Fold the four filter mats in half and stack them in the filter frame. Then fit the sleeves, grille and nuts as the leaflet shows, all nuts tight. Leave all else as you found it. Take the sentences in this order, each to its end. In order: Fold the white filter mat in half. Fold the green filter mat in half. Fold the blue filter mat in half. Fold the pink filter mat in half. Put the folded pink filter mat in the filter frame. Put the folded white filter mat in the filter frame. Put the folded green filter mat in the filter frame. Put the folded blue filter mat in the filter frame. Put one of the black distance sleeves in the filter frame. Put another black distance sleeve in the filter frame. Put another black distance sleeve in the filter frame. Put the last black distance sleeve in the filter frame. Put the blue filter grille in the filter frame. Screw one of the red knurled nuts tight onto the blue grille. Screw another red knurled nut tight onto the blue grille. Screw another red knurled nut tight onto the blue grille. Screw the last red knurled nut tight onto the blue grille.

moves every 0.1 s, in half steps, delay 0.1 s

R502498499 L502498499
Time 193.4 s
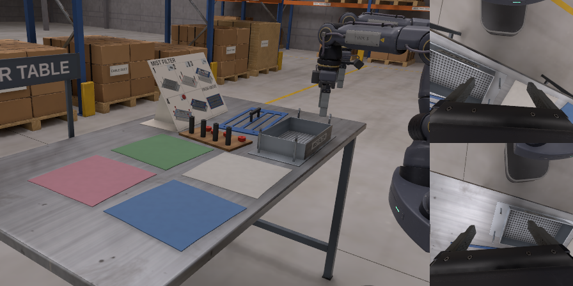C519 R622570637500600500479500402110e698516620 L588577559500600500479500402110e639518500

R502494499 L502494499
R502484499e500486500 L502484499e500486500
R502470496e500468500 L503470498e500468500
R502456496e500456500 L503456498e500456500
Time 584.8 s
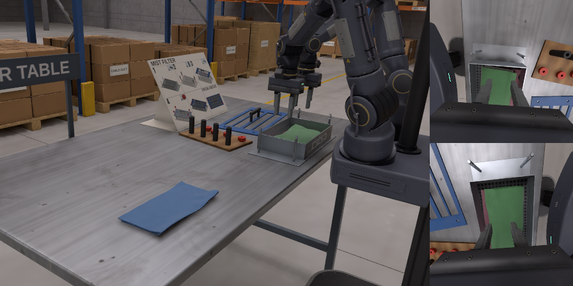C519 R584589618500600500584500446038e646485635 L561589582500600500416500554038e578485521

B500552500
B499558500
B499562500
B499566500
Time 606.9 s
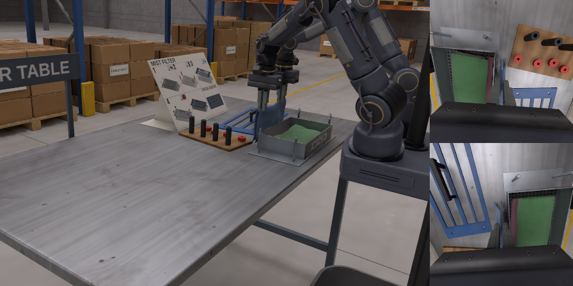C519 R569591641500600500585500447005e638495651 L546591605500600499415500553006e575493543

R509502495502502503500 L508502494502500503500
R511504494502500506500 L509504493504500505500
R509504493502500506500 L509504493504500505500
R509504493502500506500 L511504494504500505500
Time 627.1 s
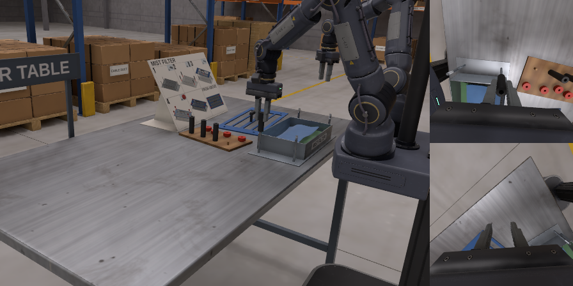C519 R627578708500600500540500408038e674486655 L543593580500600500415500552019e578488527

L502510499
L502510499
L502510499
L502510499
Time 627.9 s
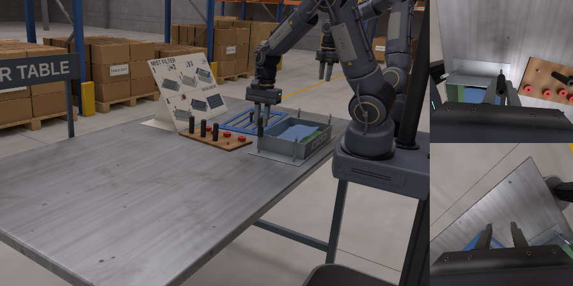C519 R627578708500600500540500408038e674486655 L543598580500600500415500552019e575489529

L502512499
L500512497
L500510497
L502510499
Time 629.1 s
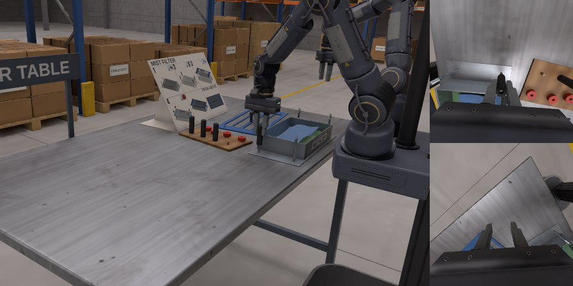C519 R627578708500600500540500408038e674486655 L543605579500600500415500552019e571491532

L502510499
L502510499
L502510499
L502510499
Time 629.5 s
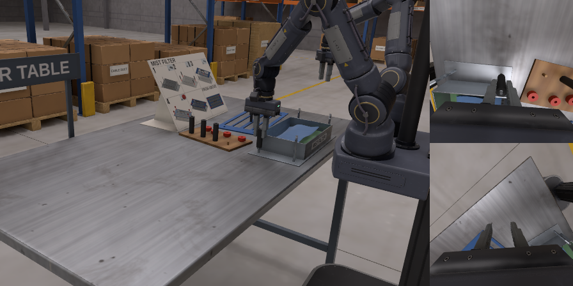C519 R627578708500600500540500408038e674486655 L543608580500600500415500552019e570492533

L502510499
L500510497
L500510497
L502510499
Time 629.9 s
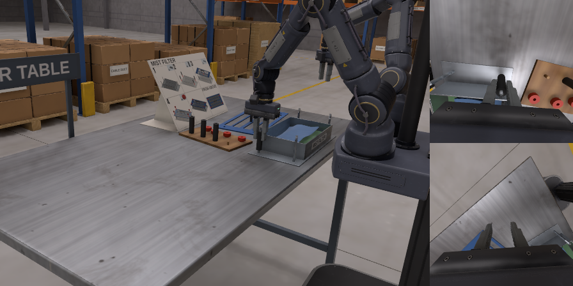C519 R627578708500600500540500408038e674486655 L543610580500600500415500552019e569493534

L502510499
L502510499
L502510499
L502510499
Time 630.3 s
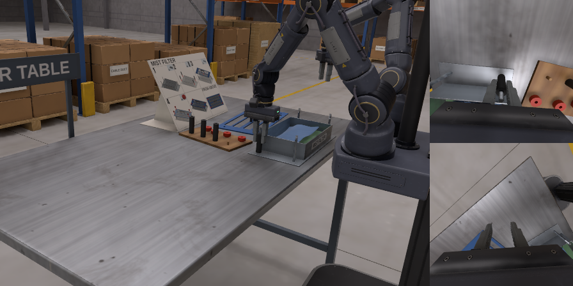C519 R627578708500600500540500408038e674486655 L543613579500600500415500552019e567494535

L502500499
hold
hold
hold
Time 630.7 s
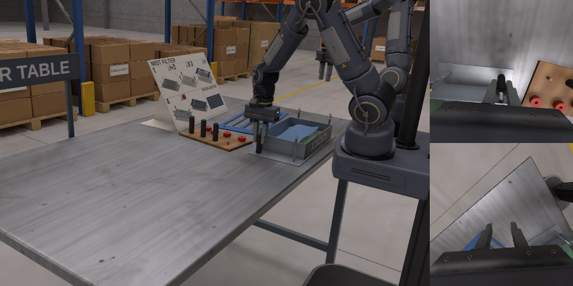C519 R627578708500600500540500408038e674486655 L543613579500600500415500552019e567494535

hold
hold
L502498499500500500515
hold
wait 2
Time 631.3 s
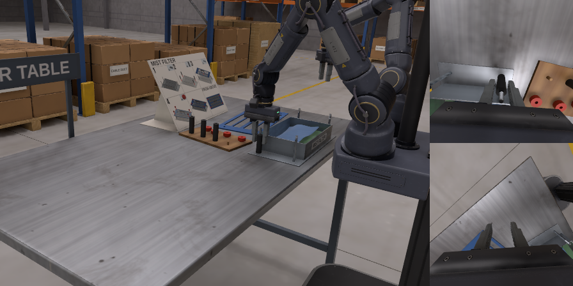C519 R627578708500600500540500408038e674486655 L543613580500600500415500552033e567494535

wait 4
L502486499
L502470499
L502458499
L500456497
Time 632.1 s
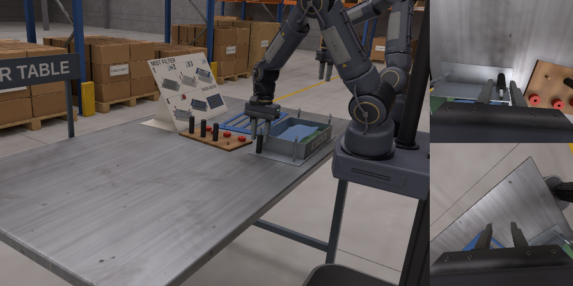C519 R627578708500600500540500408038e674486655 L543610580500600500415500552034e569493534

L500454497
L502456499
L502460499
L499464498
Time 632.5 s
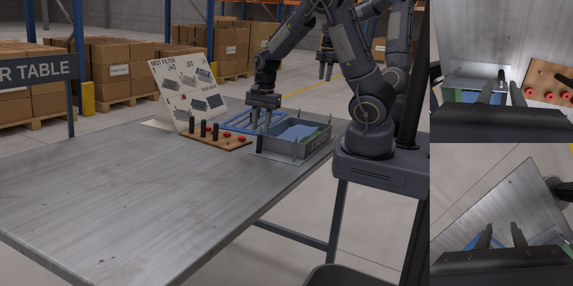C519 R627578708500600500540500408038e674486655 L543601579500600500415500552034e574490529

L492470503
L483472508
L470476516
L456478525
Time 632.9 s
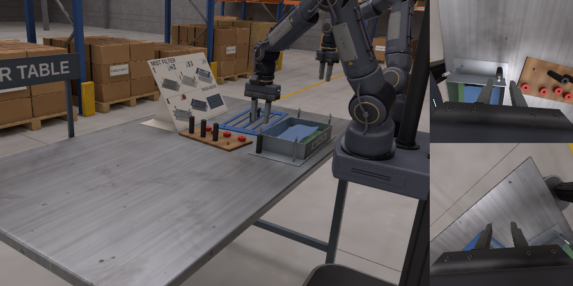C519 R627578708500600500540500408038e674486655 L542594580500600500415500552034e576489528

L444482532
L439486536
L436490535
L439496533
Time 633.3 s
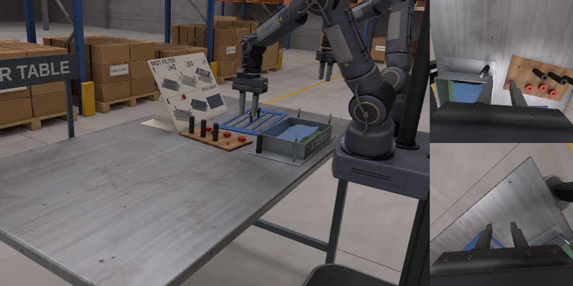C519 R627578708500600500540500408038e674486655 L530590587500600500415500552034e571492533

L441504531
L439510536
L440516534
L444520532
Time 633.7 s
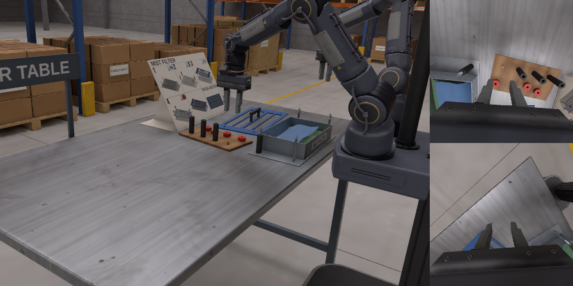C519 R627578708500600500540500408038e674486655 L517591595500600500415500552034e562498540

L451524526
L462526520
L479526512
L491528505
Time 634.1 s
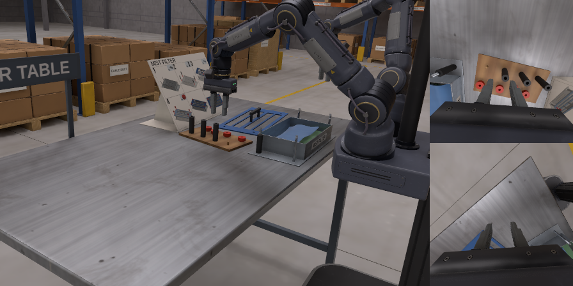C519 R627578708500600500540500408038e674486655 L507596600500600500415501552034e555506547

L498532501
L502536499
L502538499
L500538497
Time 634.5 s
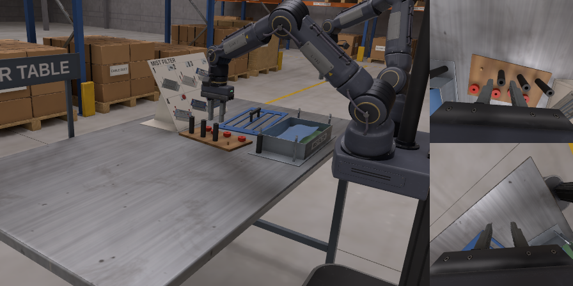C519 R627578708500600500540500408038e675486655 L505603601500600500415500552034e553509549

L500538497
L500534497
L503520498
hold
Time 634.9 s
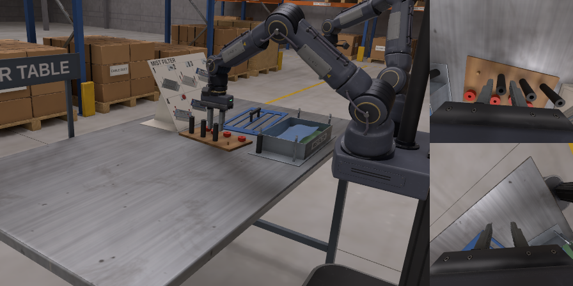C519 R627578708500600500540500408038e674486655 L505611601500600500415500552034e550512551

L502498499
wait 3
L502498499500500500475
hold
hold
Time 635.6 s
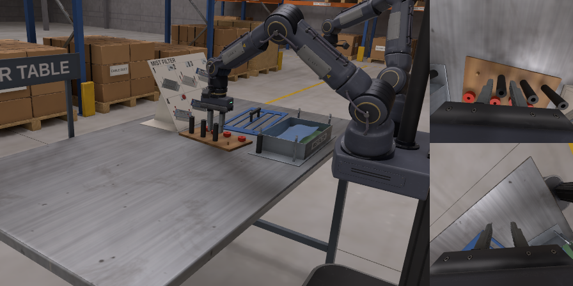C519 R627578708500600500540500408038e674486655 L505612601500600500415500552034e550513551

hold
hold
hold
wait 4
L502484499
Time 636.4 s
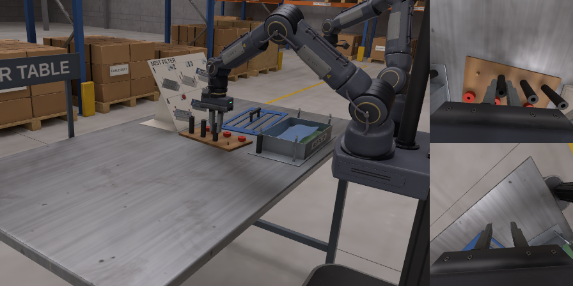C519 R627578708500600500540500408038e674486655 L505612601500600500415500552019e550513551

L502470499
L502458499
L500458497
L500454497
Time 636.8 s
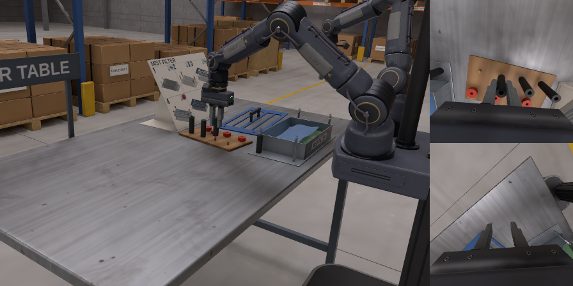C519 R627578708500600500540500408038e674486655 L506605601500600500415500552019e552511550

L502454499
L502456499
L502458499
L506462498
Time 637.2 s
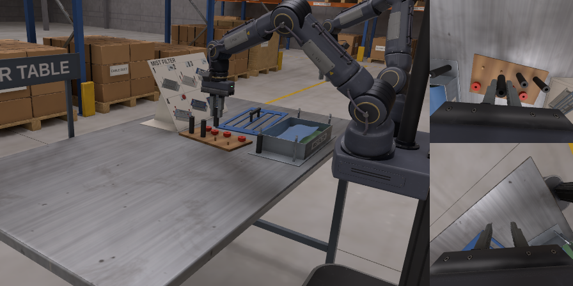C519 R627578708500600500540500408038e674486655 L505596601500600500415500552019e554507548

L511466494
L522468485
L535468477
L549470469
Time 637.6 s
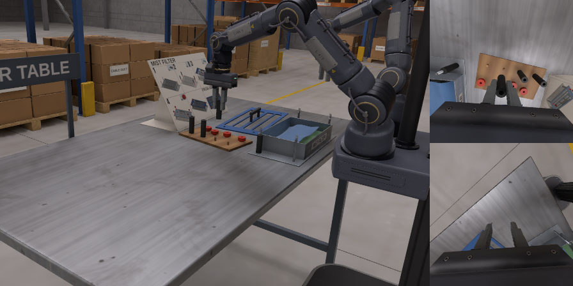C519 R627578708500600500540500408038e674486655 L508589600500600500415500552019e557504546

L558472464
L563476460
L565480459
L561486462
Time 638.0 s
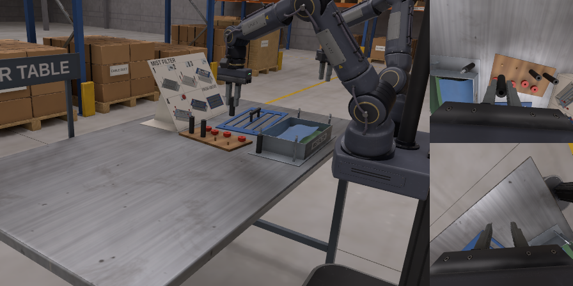C519 R627578708500600500540500408038e674486655 L520584592500600500415500552019e565495538

L558488464
L557490465
L555492467
L555494467
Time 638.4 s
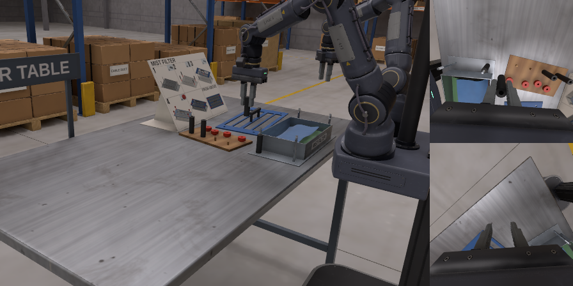C519 R627578708500600500540500408038e674486655 L532582585500600500415500552019e574490530

L555494467
L555492467
L554494468
L552494466
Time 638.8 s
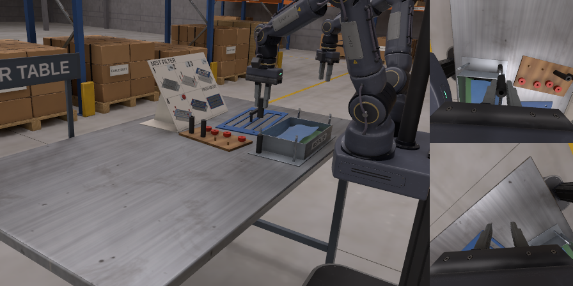C519 R627578708500600500540500408038e674486655 L544581578500600500415500552019e583486523

L551496468
L551496468
L548496470
L546496471
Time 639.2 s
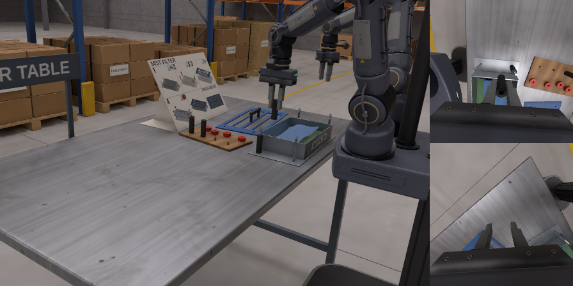C519 R627578708500600500540500408038e674486655 L554580572500600500415500552019e592484516

L545498472
L541498475
L540498476
L537498476
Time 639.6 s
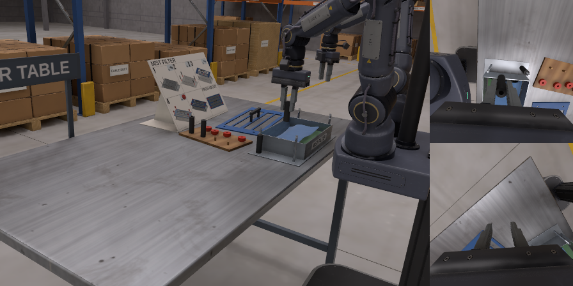C519 R627578708500600500540500408038e674486655 L563580567500600500415500552019e600483510

L535498477
L531498481
L528500483
L517500489
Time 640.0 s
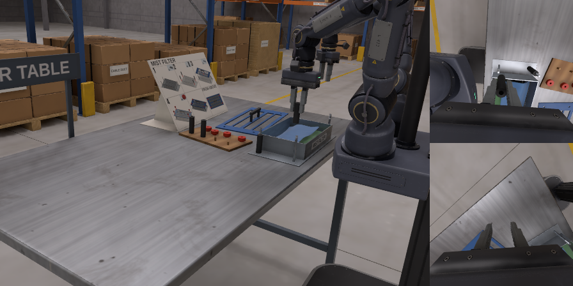C519 R627578708500600500540500408038e674486655 L569580563500600500415500552019e607484506

hold
hold
hold
L502506499
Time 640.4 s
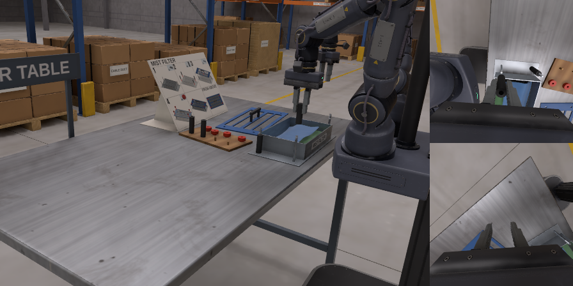C519 R627578708500600500540500408038e674486655 L571580562500600500415500552019e609484504

L502512499
L500518497
L500522497
L502524499
